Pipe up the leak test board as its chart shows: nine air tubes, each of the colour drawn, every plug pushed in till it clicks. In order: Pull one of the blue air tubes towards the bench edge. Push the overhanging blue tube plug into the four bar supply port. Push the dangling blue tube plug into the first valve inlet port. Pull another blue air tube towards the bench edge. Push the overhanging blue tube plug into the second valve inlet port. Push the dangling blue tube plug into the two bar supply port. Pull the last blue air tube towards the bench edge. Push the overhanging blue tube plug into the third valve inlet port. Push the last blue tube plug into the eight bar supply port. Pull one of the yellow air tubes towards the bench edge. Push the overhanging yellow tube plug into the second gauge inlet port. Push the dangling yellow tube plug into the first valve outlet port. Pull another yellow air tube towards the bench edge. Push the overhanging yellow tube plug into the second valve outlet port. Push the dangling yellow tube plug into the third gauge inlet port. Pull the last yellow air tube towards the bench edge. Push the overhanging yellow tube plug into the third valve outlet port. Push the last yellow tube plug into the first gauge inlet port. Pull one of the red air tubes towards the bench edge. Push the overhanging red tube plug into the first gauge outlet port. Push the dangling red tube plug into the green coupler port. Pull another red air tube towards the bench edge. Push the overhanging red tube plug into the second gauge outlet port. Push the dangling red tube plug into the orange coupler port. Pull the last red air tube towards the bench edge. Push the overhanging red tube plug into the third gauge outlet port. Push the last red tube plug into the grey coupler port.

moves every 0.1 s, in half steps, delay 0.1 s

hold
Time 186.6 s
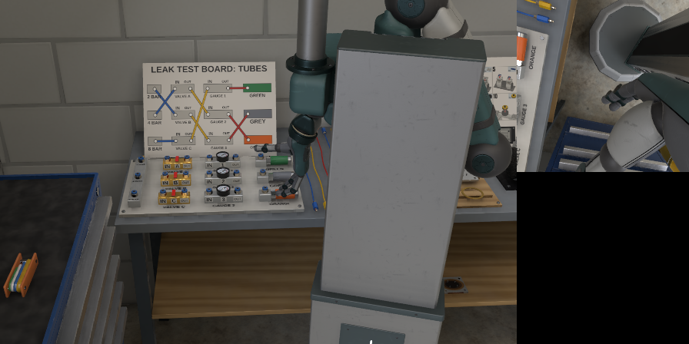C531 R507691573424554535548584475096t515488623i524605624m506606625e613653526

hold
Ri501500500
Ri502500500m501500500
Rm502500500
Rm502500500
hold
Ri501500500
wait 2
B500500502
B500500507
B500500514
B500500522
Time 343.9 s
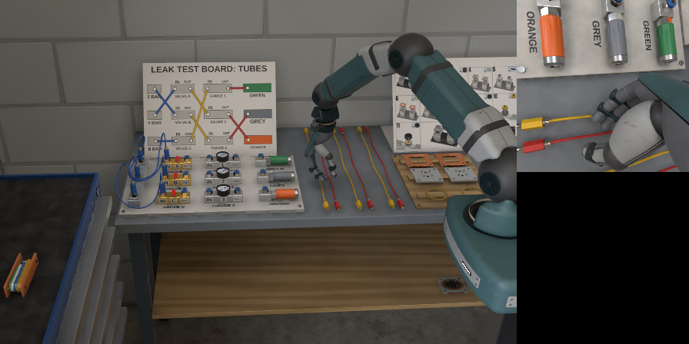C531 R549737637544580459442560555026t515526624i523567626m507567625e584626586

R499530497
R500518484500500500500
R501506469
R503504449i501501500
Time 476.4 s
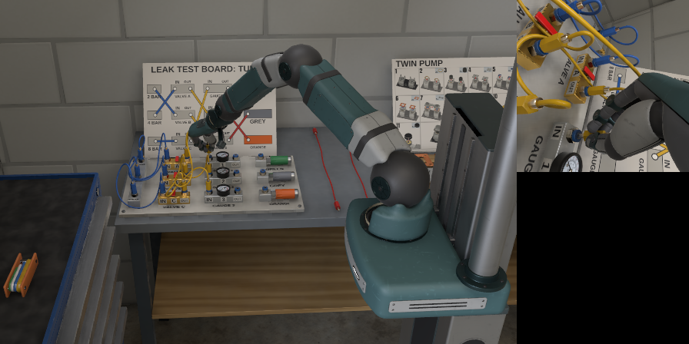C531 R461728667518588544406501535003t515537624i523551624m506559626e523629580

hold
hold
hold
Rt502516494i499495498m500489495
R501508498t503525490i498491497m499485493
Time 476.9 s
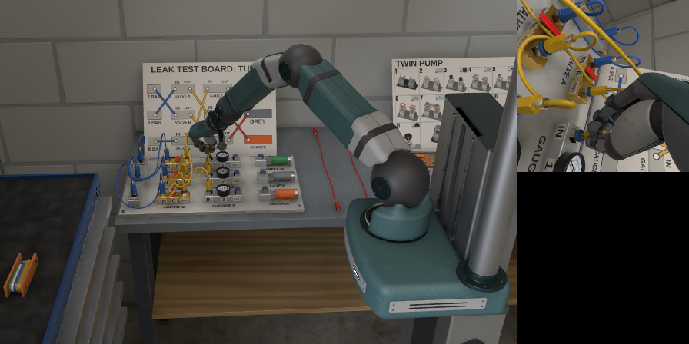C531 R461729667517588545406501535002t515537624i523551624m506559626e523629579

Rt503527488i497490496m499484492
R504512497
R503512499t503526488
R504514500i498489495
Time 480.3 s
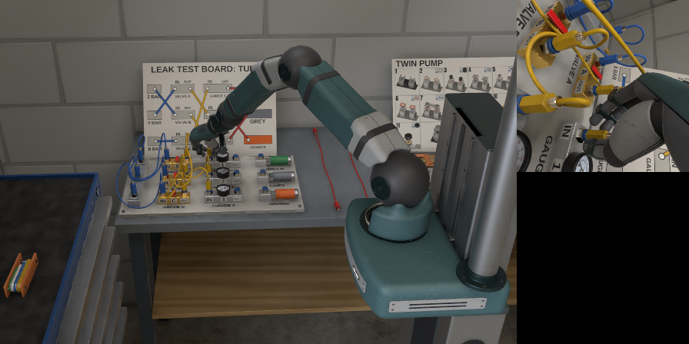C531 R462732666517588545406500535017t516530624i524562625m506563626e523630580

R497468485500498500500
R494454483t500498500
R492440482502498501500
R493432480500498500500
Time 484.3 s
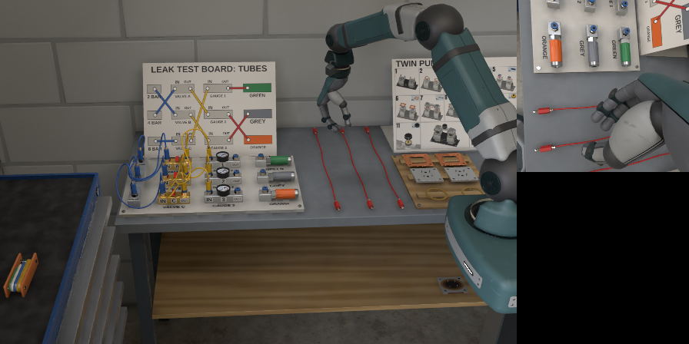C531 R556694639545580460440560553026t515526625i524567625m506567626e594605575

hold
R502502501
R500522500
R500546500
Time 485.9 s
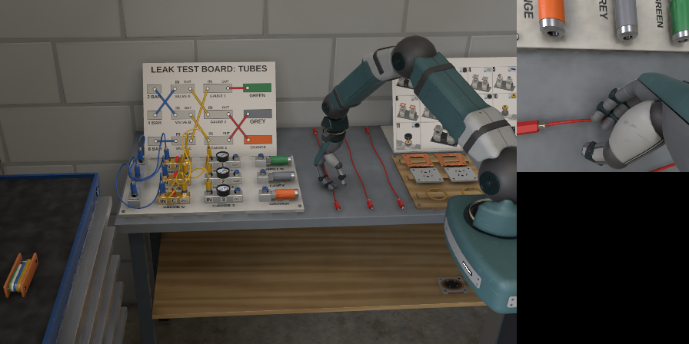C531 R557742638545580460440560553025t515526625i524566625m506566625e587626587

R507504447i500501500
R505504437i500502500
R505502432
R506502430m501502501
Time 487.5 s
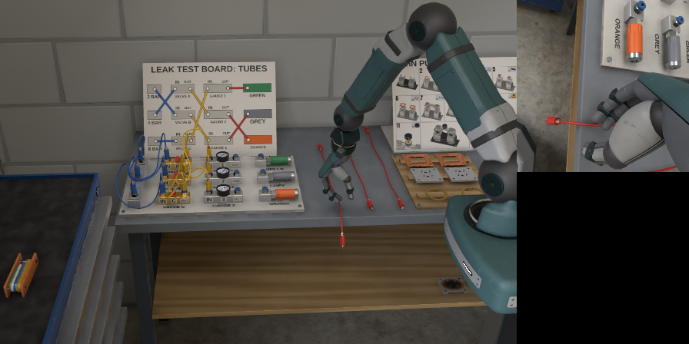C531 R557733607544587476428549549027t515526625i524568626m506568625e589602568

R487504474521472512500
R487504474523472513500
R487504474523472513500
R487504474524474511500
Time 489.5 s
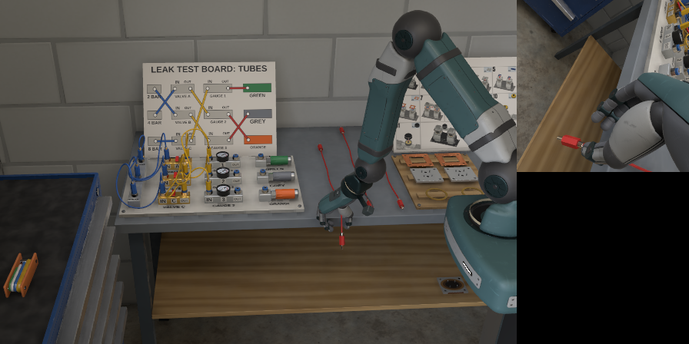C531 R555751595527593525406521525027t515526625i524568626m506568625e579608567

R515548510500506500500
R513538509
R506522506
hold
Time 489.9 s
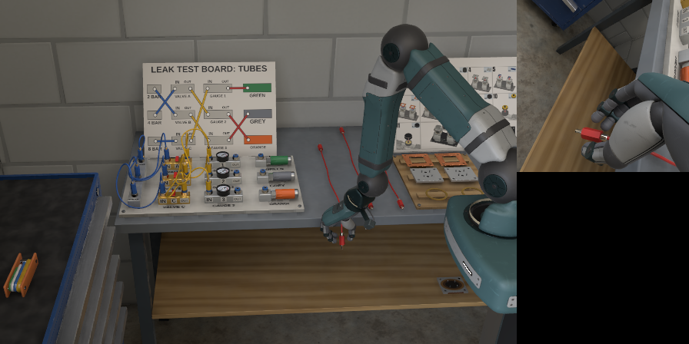C531 R557759596528593524406521528027t515526625i524568626m506568625e576616572

hold
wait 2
R501502503501498498500
R501506503504494497500t500505500i500493500m500495500
hold
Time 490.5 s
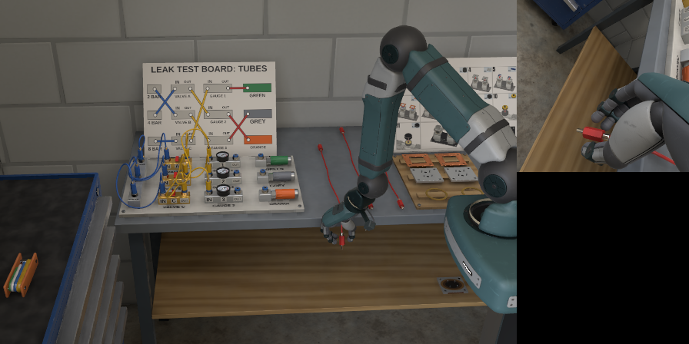C531 R557759597528593525406521527027t515526625i524568626m506568625e576616572

Rt500505500i500493499m500495500
Rt500505500i500493499m500495500
Rt500505500i500494500m500495500
Rt500505500m500495500
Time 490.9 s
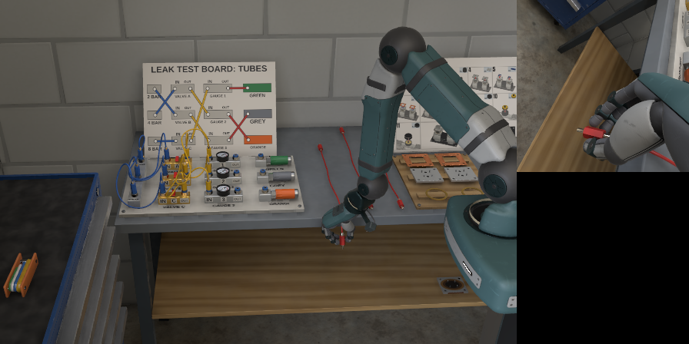C531 R557760597528592527406521526012t515533625i524558625m506561625e576616573

Rt500505500i500495500m500495500
Rt500501500i500495500m500499500
Rt500506498i499497499m500497498
Rt501511496i499496498m500495497
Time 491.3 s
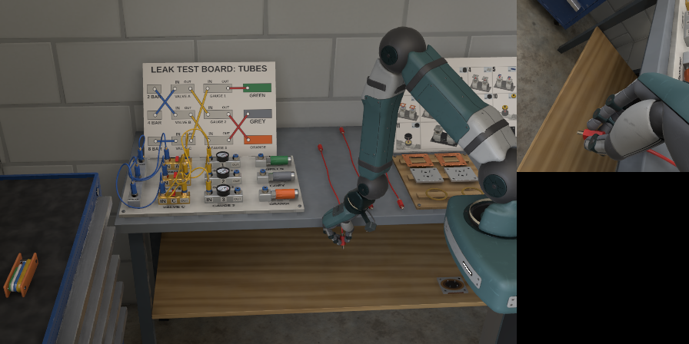C531 R557760597528592527406521526007t515534625i524554626m506558626e576616573

Rt501515494i499496497m500494496
Rt501513495
Rt501513496i498494498m499492497
Ri498494498
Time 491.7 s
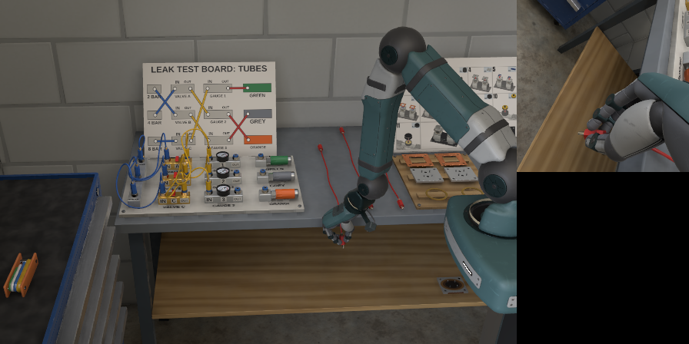C531 R557760597528592527406521526004t516537624i524554625m507559625e576616573

hold
R498498499
R500484488500498500500
R502468476500496500500
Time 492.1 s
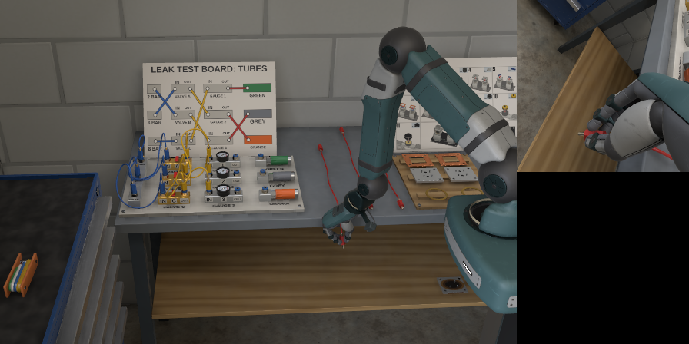C531 R557760597528592527406521526004t516536624i523554625m506558626e576616573

R503444470500496500500
R503424470498496499500
R501406478496498498500
R502398485496502500500
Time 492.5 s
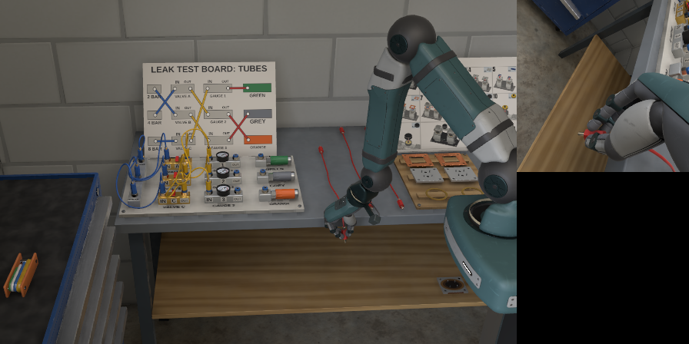C531 R557749592527592527405521523004t516536624i523554625m506558626e580606566

R501392489496504500500
R500392491496504500500
R500390491495502497500
R500392491495502497500
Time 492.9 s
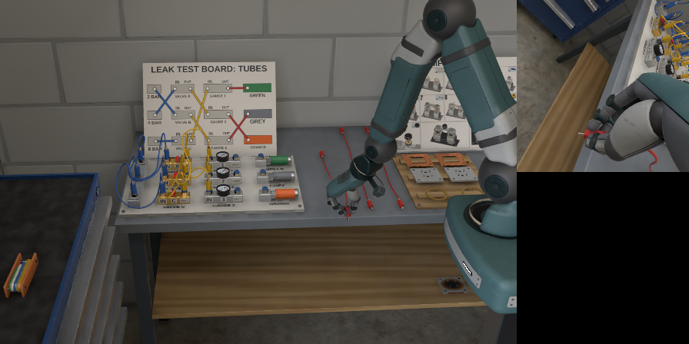C531 R557725588528593524405522524004t516537624i523554625m506558626e598586546

R499390493495502497500
R497390494494500494500
R495390493492498493500
R495392493492498493500
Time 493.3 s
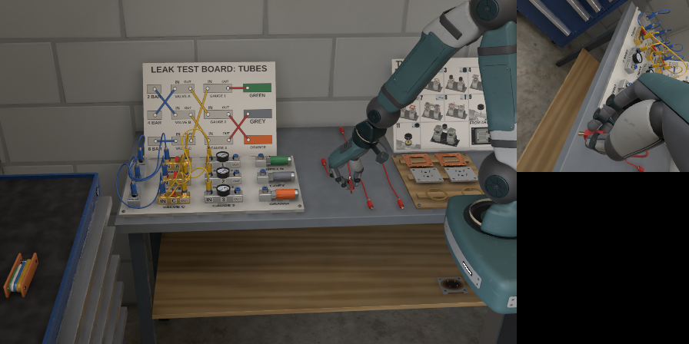C531 R557706586530593521406524524004t516537624i523554625m506558626e610580534

R495392493493498492500
R495390493493496492500
R495390493493496492500
R495390493493498492500t500513495i499495498m500492496
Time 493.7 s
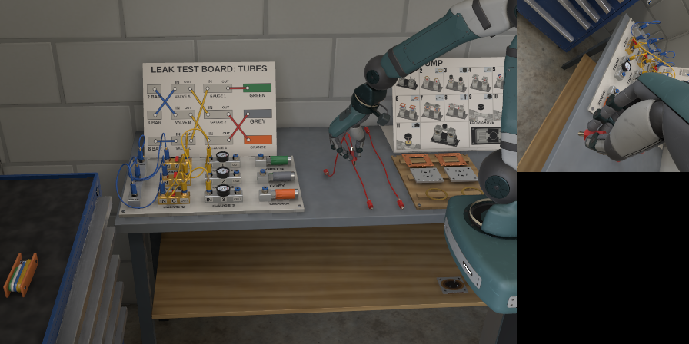C531 R557683584534593518407530520004t516537624i523554625m506558626e622578523

R493392492493498492500
R494392490493496492500
R492396489493496492500
R491410484495494493500
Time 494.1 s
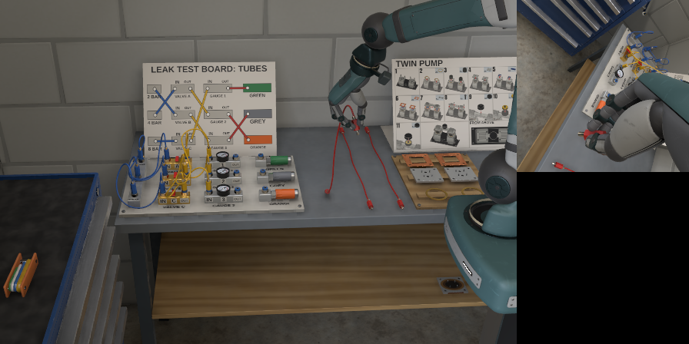C531 R556661582538591514408535517004t515536624i524553625m506558625e628578518

R482456470497490496500
R474504456500484500500
R472540451503484504500
R473552453504484505500
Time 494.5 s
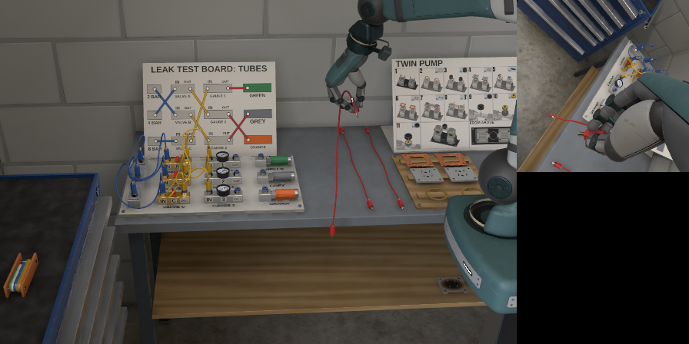C531 R552652575539591516408538508004t515536624i524553625m507558625e630578517

R478550461503486506500
R482540467503490504500
R489524478501494503500
hold
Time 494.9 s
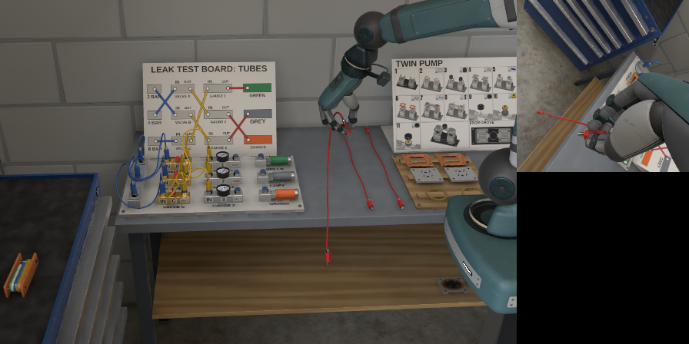C531 R548661569534592521406535501004t515536624i524553625m507558625e630578517

hold
hold
hold
hold
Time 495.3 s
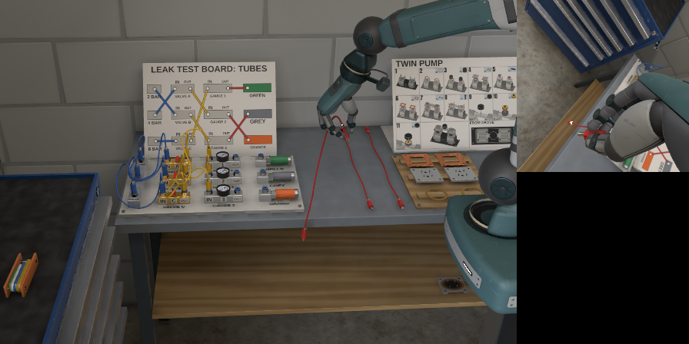C531 R548662568534592522406534500004t515536624i524553625m507558625e631578517

R498498499
hold
Rt500513496i499496499m499491496
hold
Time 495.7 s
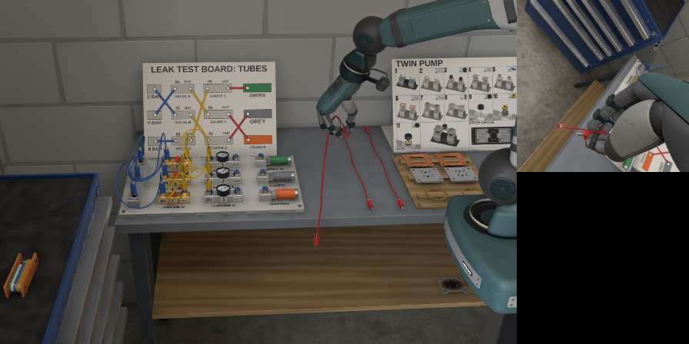C531 R548662567533592522406534500004t515536624i524553625m507558625e631578517

hold
hold
R478506502500498500500
R453510506500496500500
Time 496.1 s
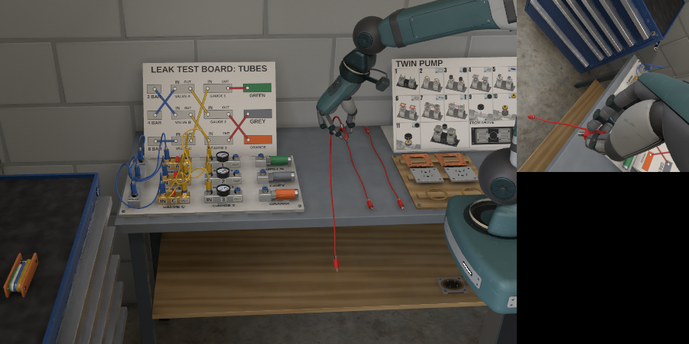C531 R548662567533592522406534500004t515537624i524554625m506558625e631578517

R423518512500492500500
R403522515500490500500
R392526513500490500500
R388526513500492500500
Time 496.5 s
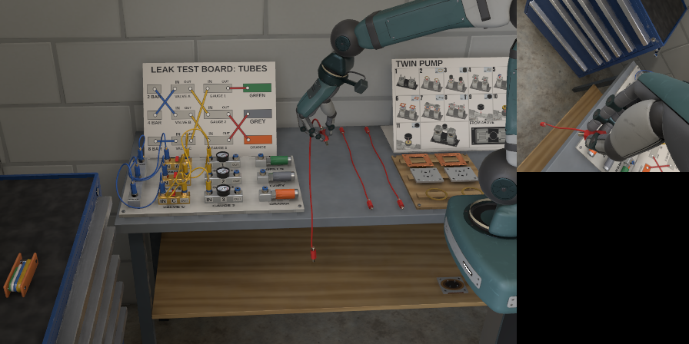C531 R531665570533592523406535494004t515537624i524554625m506558625e613579527

R387526515501492503500
R389528519503492504500
R396532532503494506500
R408538547506498510500
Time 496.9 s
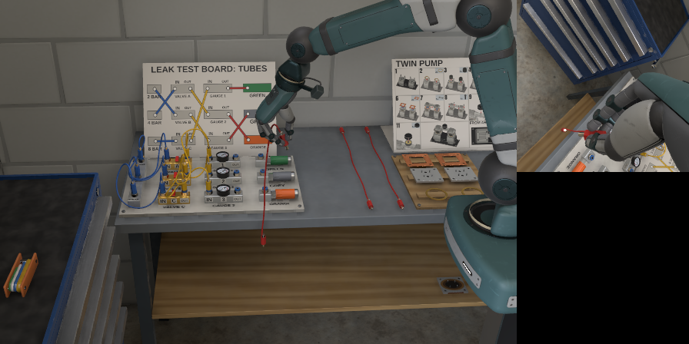C531 R511670573531592525407535490004t515537624i524554625m506558625e598583533

R430544564508502514500
R450546578511504517500
R470548587513504518500
R482548591514506519500
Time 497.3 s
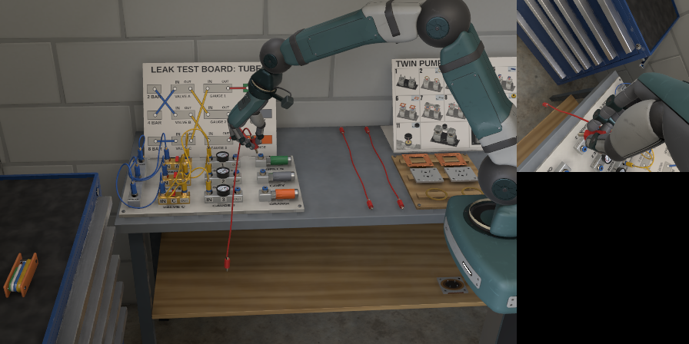C531 R496679585525592529404528492004t515537624i524554625m506558625e584591540

R487548593516506520500
R492548594517506519500
R492550594517504519500
R489550594518504517500
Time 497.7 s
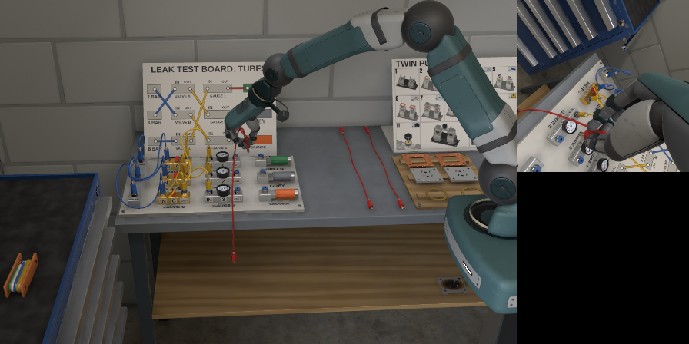C531 R491690606514591538401515499004t515537624i524554625m506558625e579597550

R489550594518506517500
R491550595518506517500
R490546593517506514500
R489546590515506510500
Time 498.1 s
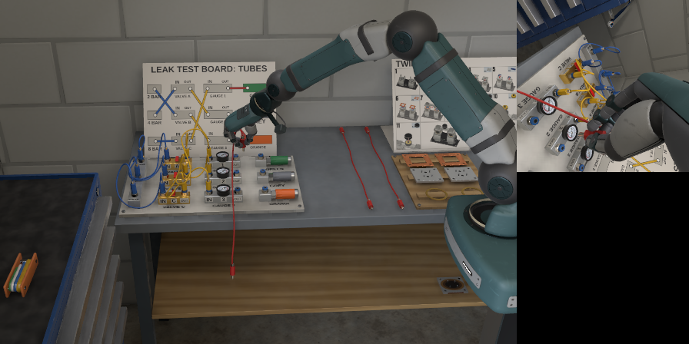C531 R489699623506588547400505503004t515537624i524554625m506558625e575604556

R487542589511506509500
R487542589509506505500t501513496i499494498m500493497
R487540589505508503500
R487540589504508502500
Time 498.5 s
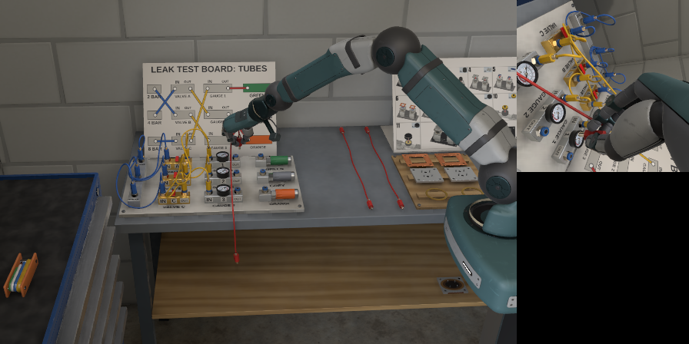C531 R486708641504584554400500508004t515537624i524553625m506558625e571616566

R487540589504508502500
R487540586502508501500
R488536576502506501500
R490534559502506501500
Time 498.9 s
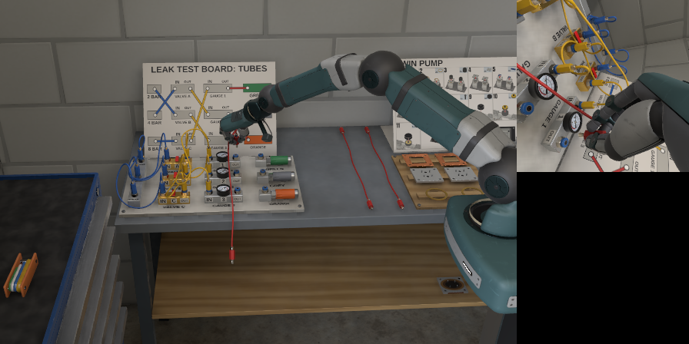C531 R483717659507584554401499513004t515537624i524552625m506558626e567633575

R496534537
R499536518
R499524506
hold
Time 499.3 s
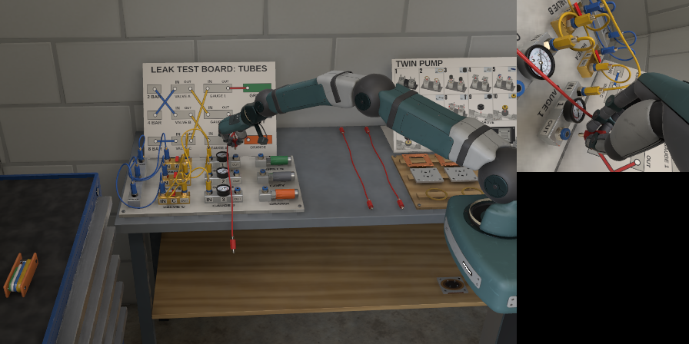C531 R482724667508584554401499516004t515537624i524552625m506558626e565647579

hold
hold
R501508498495504502500
R503514499488508500500
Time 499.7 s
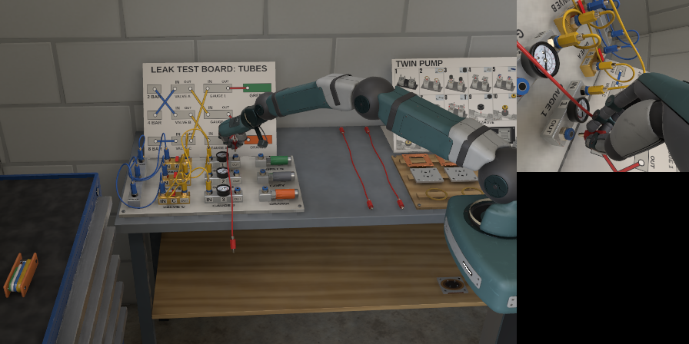C531 R482725667508584554401499516004t515537624i524552625m506558626e565648580

R502516501
R499512502
R499506502
R498502504
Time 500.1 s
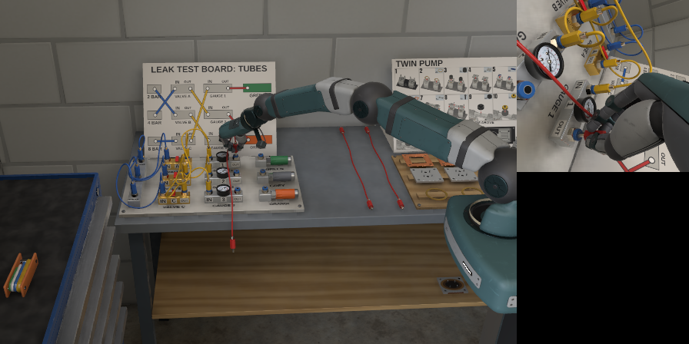C531 R482728667509586550402500519003t515537624i524552625m506558626e565652580

R499502506
R498502508
R497504505
R499506502500500500500
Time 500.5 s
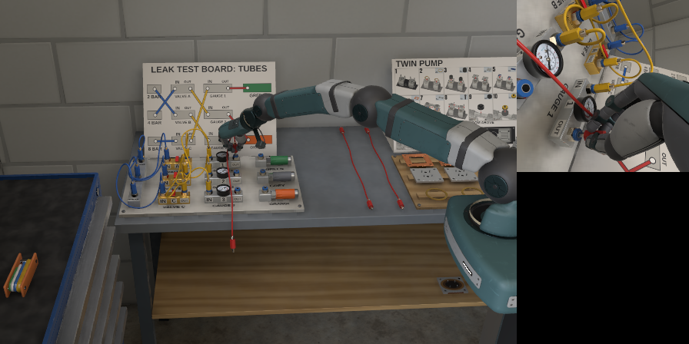C531 R482728668510586550402500519004t515537624i524552625m506558626e565655581

R502508496t501514495i498495498m500492496
R503510495
R503508495
hold
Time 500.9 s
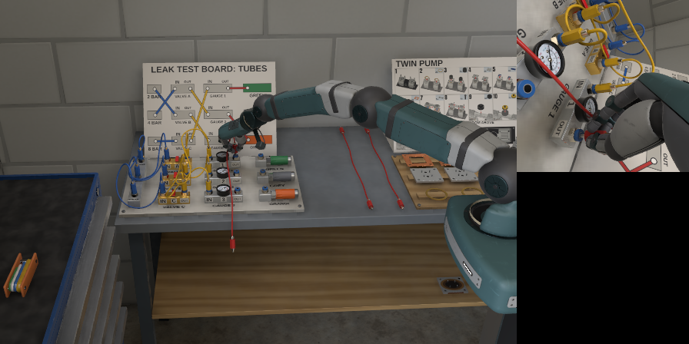C531 R482729668509586550402500519003t515537624i523552625m507559626e565653580

hold
hold
R502506501t503521492i498491496m499488495
R502508501t504528488i497488495m498485493
